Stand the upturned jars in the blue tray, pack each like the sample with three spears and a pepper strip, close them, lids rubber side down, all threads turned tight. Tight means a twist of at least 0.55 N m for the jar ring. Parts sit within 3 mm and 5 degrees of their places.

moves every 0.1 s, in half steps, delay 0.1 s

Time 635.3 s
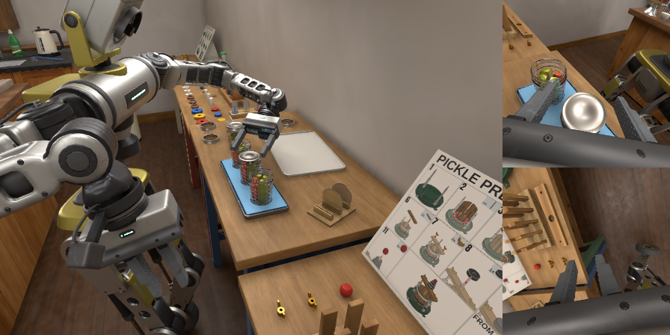C531 R466593322529596496406528480028e383560308 L491608454458545421413502548085e463576547

L559482466539500457500
L564490462543502454500
L564496462544504456500
L566500464547504455500e560448427
L566502464547504455500e556444419
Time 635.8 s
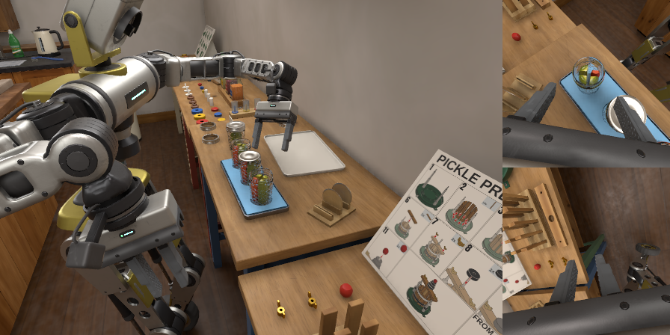C531 R466593322529596496406528480028e383560308 L507603444481581445417517554085e478565534

L566504464548506458500e551446406
L565506465550508462500
L565508465551508463500
L563512464551508463500
L563518464555508465500
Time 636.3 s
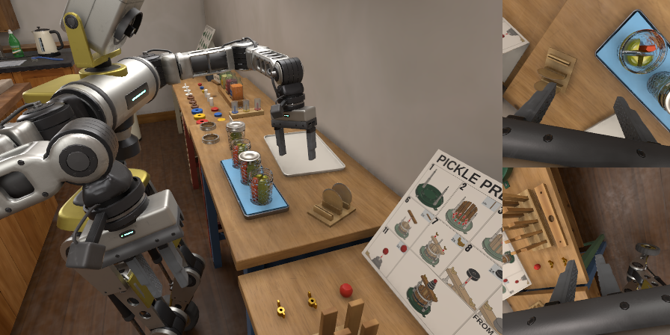C531 R466593322529596496406527480028e383561308 L525604434515598489429518568085e491552507

L562524466555508468500
L560534465549506474500
L558544468542504479500
L546554474527504487500
L530556482
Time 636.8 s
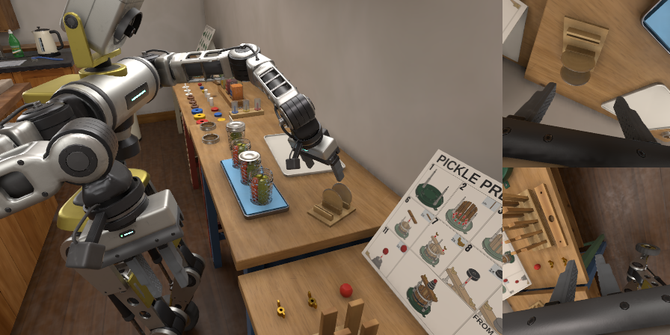C531 R466593322529596496406528480028e383561308 L543612424542585533436502577085e491552471

L515540493
L504518498
hold
hold
hold
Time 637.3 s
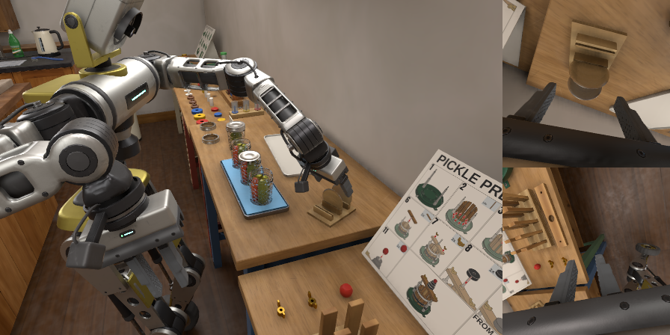C531 R466593322529596496406528480028e383561308 L547619422544582536437500578085e489558464

hold
L502524501499500502497
L502546501
L502556501499500502497
L502552501
L500540500499500502497
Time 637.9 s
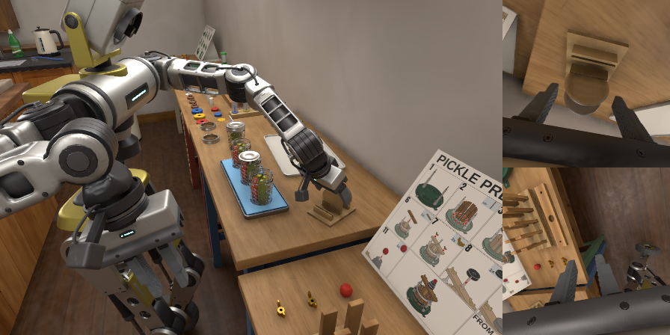C531 R466593322529596496406528480028e383561308 L547629422543583535437500578079e488564462

L498524499
L501510498500500500497
L500504500
L500502500500500500497
hold
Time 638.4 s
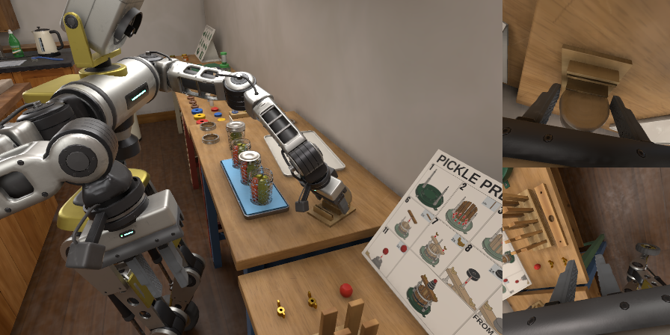C531 R466593322529596496406528480028e383561308 L547634422542584535437500578073e487566461

L500500500500500500497
hold
L500498500500500500497
hold
L500500500500500500497
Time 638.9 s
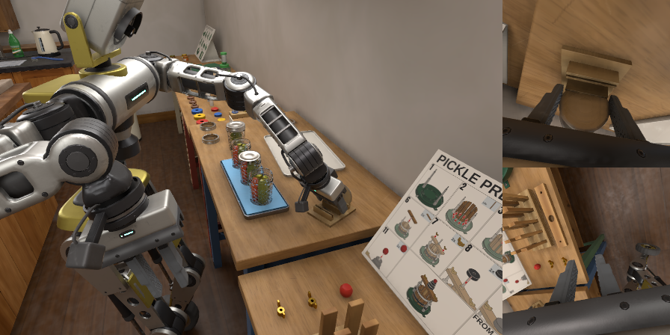C531 R466593322529596496406528480028e383561308 L547634422542584535437500578065e487566461

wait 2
L500498500
L500484500
L499464502
L495436506499500502500
L489414512495500506500
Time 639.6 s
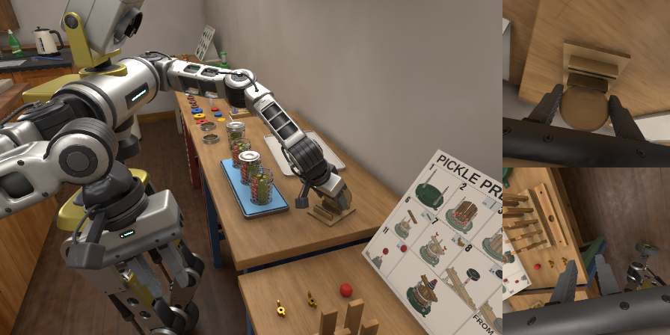C531 R466593322529596496406528480028e383561308 L547630422542584535437500578065e488564462

L470416528482498522500
L448430544471498536500
L435446559466500544500
L426460565462500546500
L421472569462500546500
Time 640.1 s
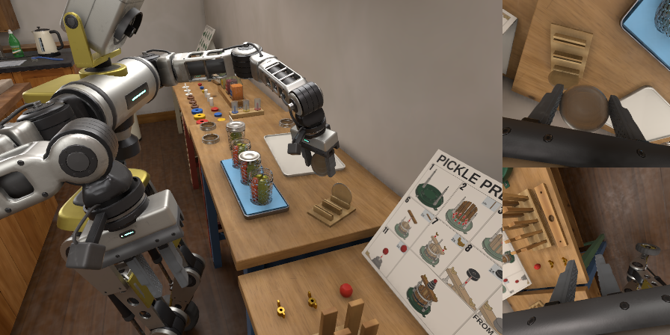C531 R466593322529596496406528480028e383561308 L537610431521596517437500577065e493551486

L420480570462500549500
L418486572462500549500
L418490572462500549500
L417496571461500551500
L417498571461500551500
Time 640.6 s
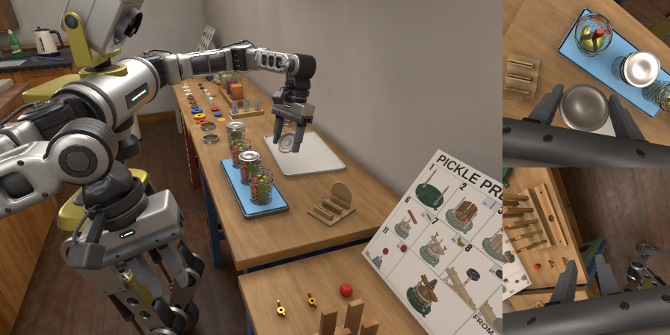C531 R466593322529596496406528480028e383561308 L515604451478596481437500578065e487557521

L418502572462500549500
L418504572462500549500
L417508571464500546500
L421512569470500538500e432518560
L433520558481500523500
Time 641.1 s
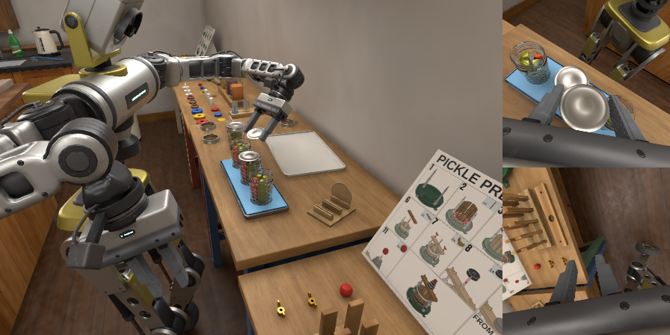C531 R466593322529596496406528480028e383561308 L492604471441564452437500578065e469568544

L448522544492500511500
L472514524
hold
hold
hold
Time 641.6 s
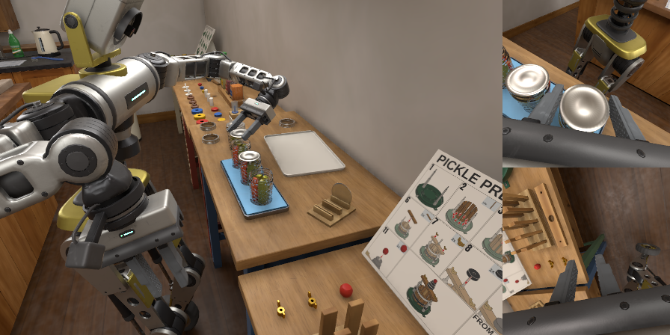C531 R466593322529596496406528480028e383560308 L481608480434553446437500577065e459569552

L500510500
L500520500
L500526500
L500526500
L500524500
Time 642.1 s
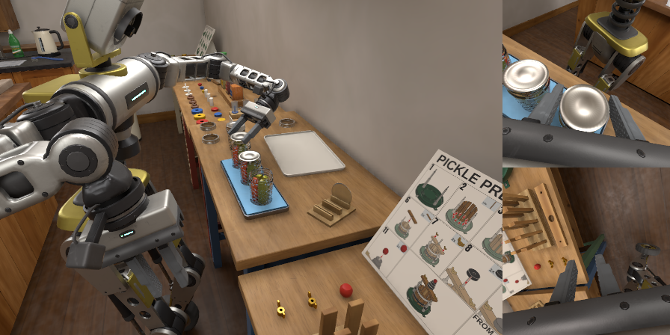C531 R466593322529596496406528480028e383560308 L481612480434553447437500578065e459570551

L500518500
L500510500
hold
hold
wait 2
L500500500500500500517
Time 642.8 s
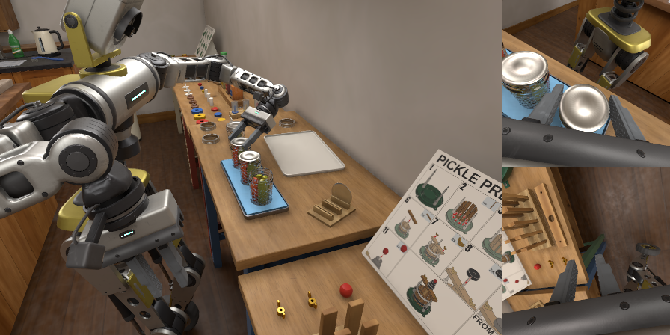C531 R466593322529596496406528480028e383560308 L481615480434553446437500578065e459571551

hold
hold
hold
L500492500
L500476500
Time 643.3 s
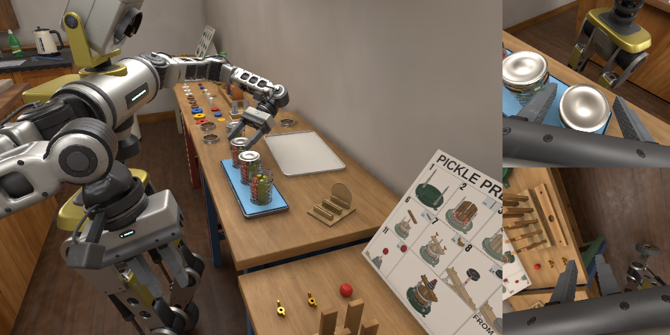C531 R466593322529596496406528480028e383560308 L481615480434553446437500578082e459571551

L511460491504500495503
L532454476512500487500
L555462461520500475500
L572476448530500462500e559474456
L581488443538500454500e568462443
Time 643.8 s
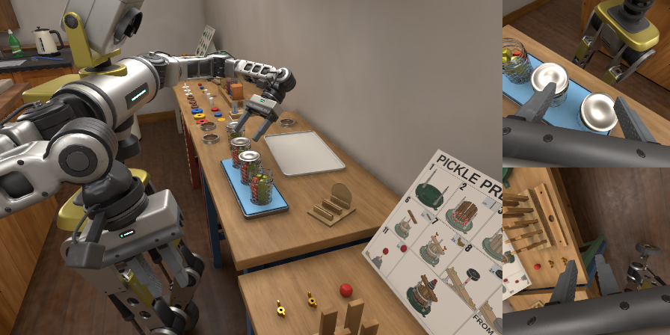C531 R466593322529596496406528480028e383560308 L490605474443568454437500578085e465568548

L585494441540500452500
L584498442538500451500
L584500442538500451500
L584502442539500449500
L582506441541500450500
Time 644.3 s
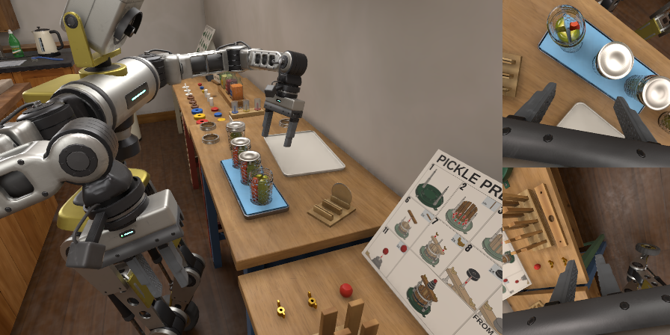C531 R466593322529596496406528480028e383560308 L513604458482597486437500578085e482558529

L582510441540500452500
L584512442538500451500
L584516442539500449500
L583522444541500450500
L583530444536500457500
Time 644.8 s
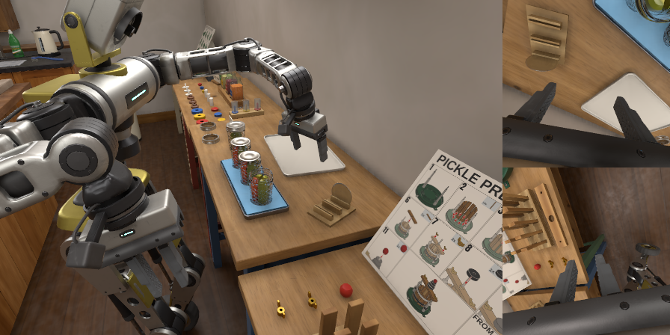C531 R466593322529596496406528480028e383560308 L536606441528593523437500578085e493551499

L583540444527502466500
L570550452518502478500
L549556466507500490500
L527546483
L511526495500502500500
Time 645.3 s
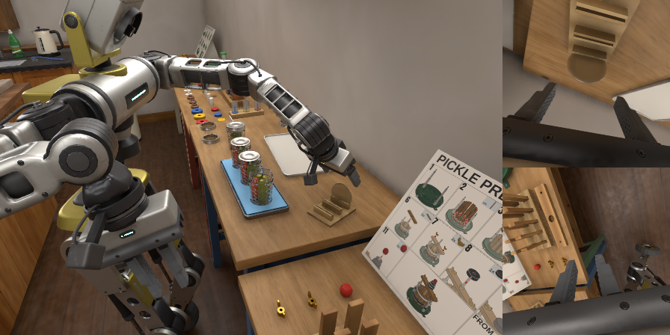C531 R466593322529596496406528480028e383560308 L554618428548579539437500577085e490559468

hold
hold
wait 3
L500502500
hold
L500502500
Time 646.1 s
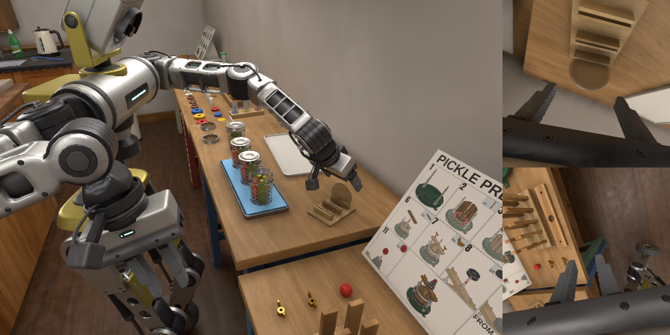C531 R466593322529596496406528480028e383560308 L555620428548579538437500578085e489561466

hold
hold
L500522500499498502497
L502546501
L502554501499498502497
L500550500499498502500
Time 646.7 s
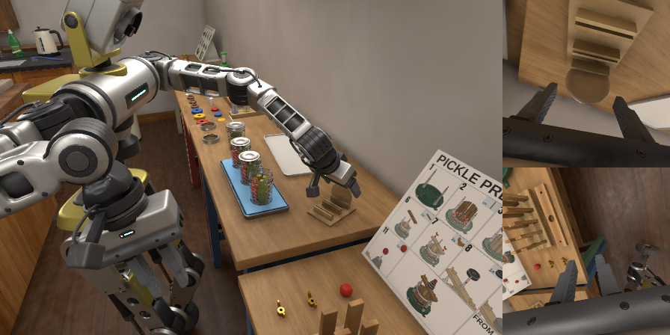C531 R466593322529596496406528480028e383560308 L555627428547580539436500577079e489564464

L500538500500498500497
L500524500500500500500
L500512500500500500497
hold
L500500500500500500497
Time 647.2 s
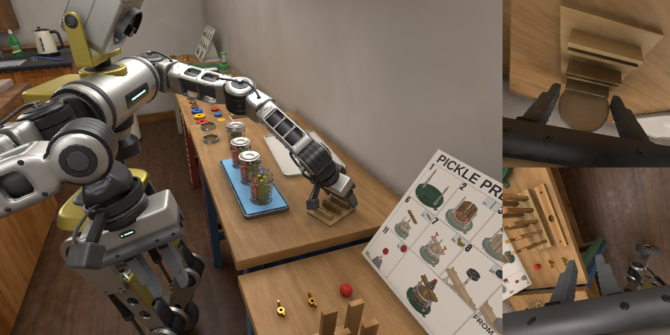C531 R466593322529596496406528480028e383560308 L555634428546580539436500576073e487570461

hold
L500498500500500500497
hold
L500500500500500500497
hold
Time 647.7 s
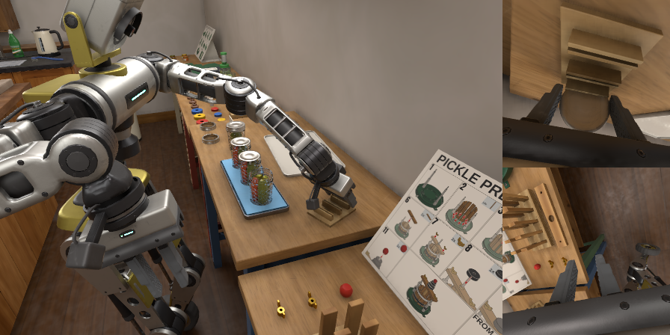C531 R466593322529596496406528480028e383560308 L555634428546580539436500577065e487570461

L500500500500500500497
L500498500
L500484500
L500462500497500500500
L496432499493500503500
L487414501487498508500
L472420502471496516500
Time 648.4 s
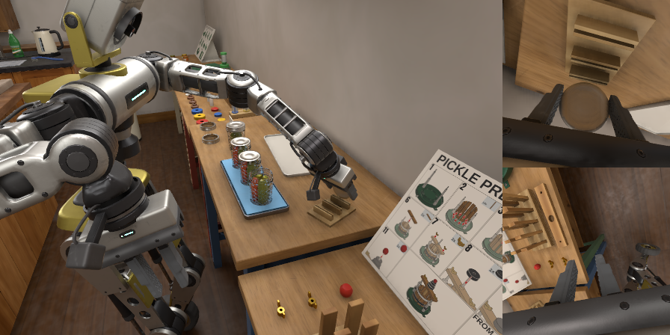C531 R466593322529596496406528480028e383560308 L555625428545581537436501577065e489564465

L454434502454494526500
L439450503447492533500
L430462501445490535500
L424474499447488539500
L420480499448490541500
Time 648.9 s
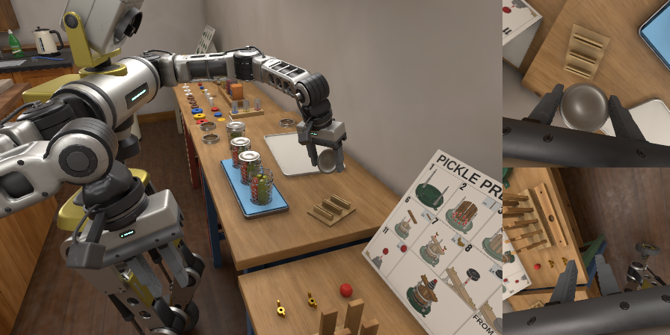C531 R466593322529596496406528480028e383560308 L541608429523597502429515569065e493555491

L418486500450490542500
L417492502451490544500
L418498500452490546500
L418502500453492548500
L416508501455494549500
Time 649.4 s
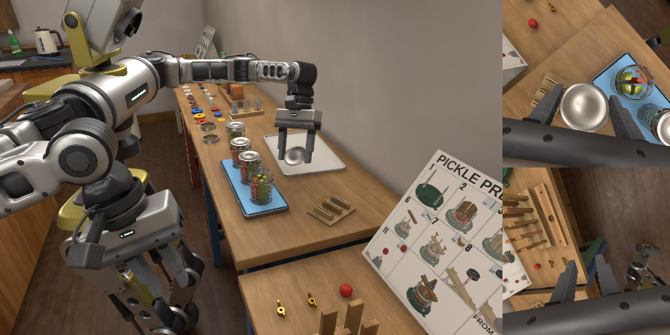C531 R466593322529596496406528480028e383560308 L519604429486589457417514554065e489566514

L418512500460496545500
L428518500475496531500
L441524499488498516500
L466516500494500508500
L490506500
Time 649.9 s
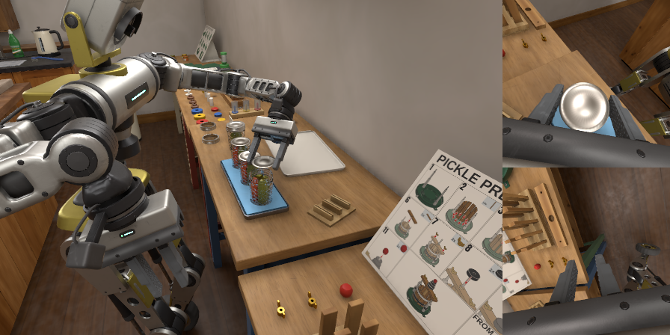C531 R466593322529596496406528480028e383560308 L498608429463564432412501548065e480581527

L500502500
hold
L500502500
L500510500501500498500
L500518500
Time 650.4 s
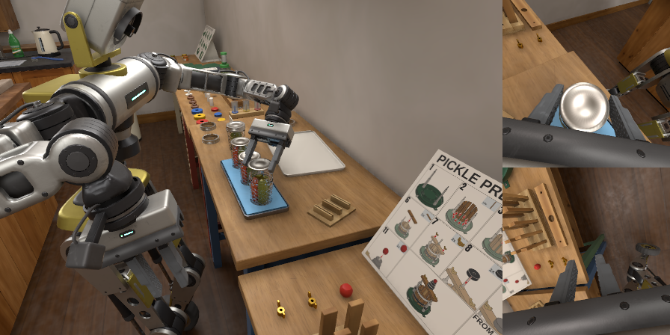C531 R466593322529596496406528480028e383560308 L497609429462563432413500548065e479582527

L500524500
L502526501
L503522500
L500518500503500500500
L498510499
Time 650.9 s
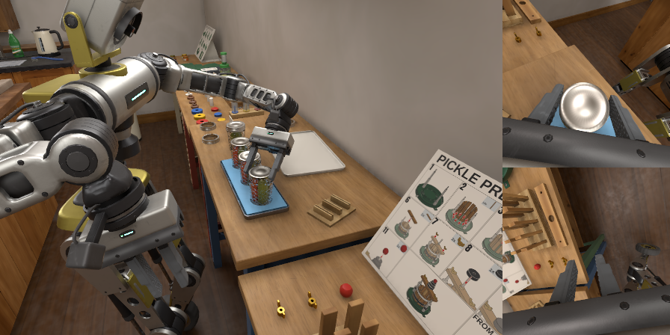C531 R466593322529596496406528480028e383560308 L497616429463564433413500548065e478584527

hold
hold
L500504500500500500517
hold
L500500500
hold
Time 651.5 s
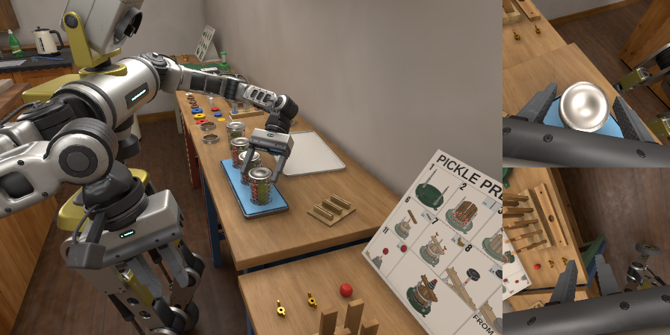C531 R466593322529596496406528480028e383560308 L497616429463564433412500548082e478584526

L500496500
L500482500
L501466506500500500510
L508458533501500498500
L516458566505502496500
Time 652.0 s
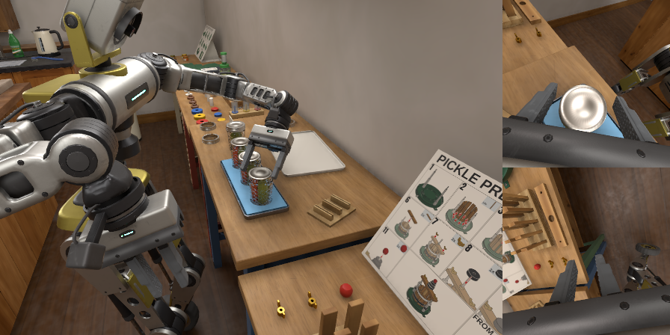C531 R466593322529596496406528480028e383560308 L497612430463564433412500548084e478583527

L522470595513502492500e478458551
L526484615518502488500
L527492623519502487500
L527496623518502488500
L529498624519504487500
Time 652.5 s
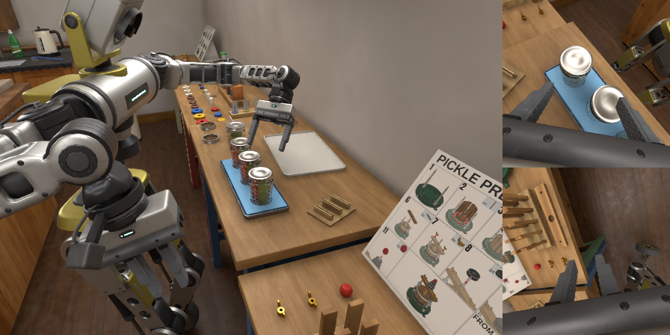C531 R466593322529596496406528480028e383561308 L503605456468575442413502549092e472573540

L529500624519504487500
L529502624521504488500
L529502624521504488500
L529504624519502487500
L529508624519502487500e476478520
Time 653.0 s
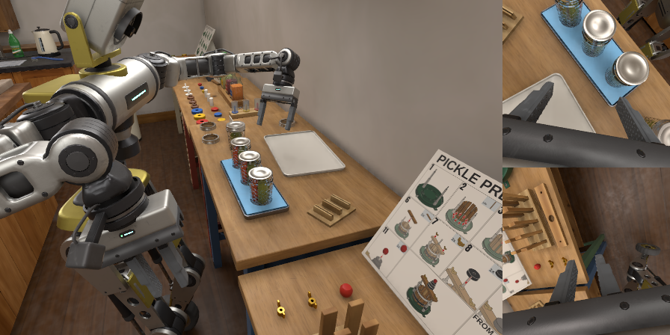C531 R466593322529596496406528480028e383561308 L511605491476587457415503553092e462567550

L529510624521504488500
L529510624521504488500
L529514624521502488500
L529516624522502486500
L528520622522504486500
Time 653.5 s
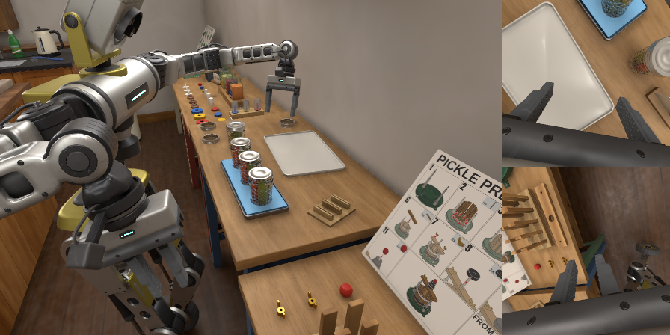C531 R466593322529596496406528480028e383560308 L519607526486596475417503555092e456563554

L528524622521504488500
L530530623521504488500
L530538618521502488500
L528550612519502491500
L526560600513502492500
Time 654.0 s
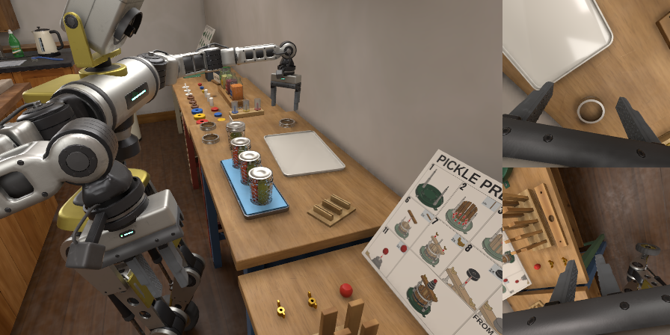C531 R466593322529596496406528480028e383560308 L527614560497600494419501558092e457564554

L520566574
L513562547
L508538520503500500500
L505514504
hold
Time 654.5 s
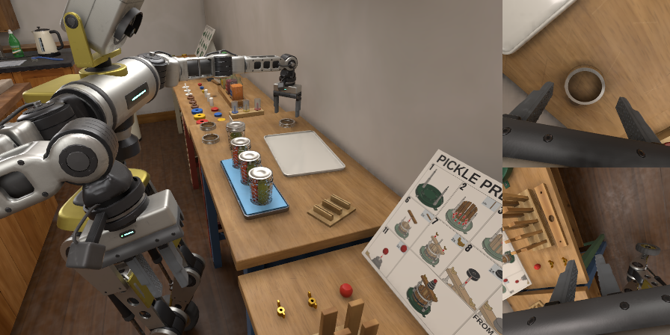C531 R466593322529596496406528480028e383560308 L531629578500600499419500559092e466568547

hold
hold
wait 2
L500498500
hold
hold
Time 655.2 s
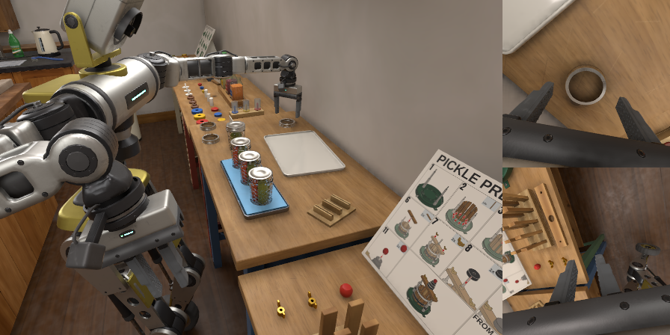C531 R466593322529596496406528480028e383560308 L531629578500600500419500559092e466568546

hold
L501526498
L501552498500500500491
L502552501
L502536501
L500518500
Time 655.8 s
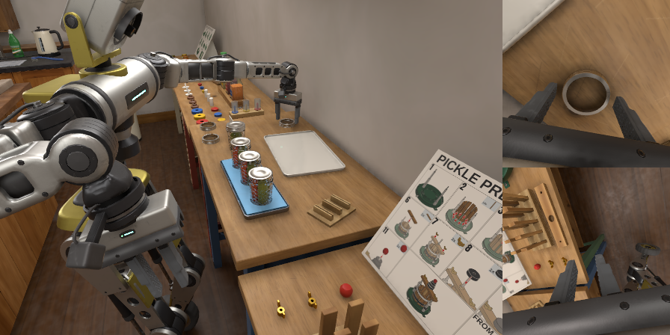C531 R466593322529596496406528480028e383560308 L531637578500600500419500559083e468571544

L500504500500500500460
L500500500500500500460
L500500500500500500490
L500500500500500500490
L500494500500500500490
L499468494
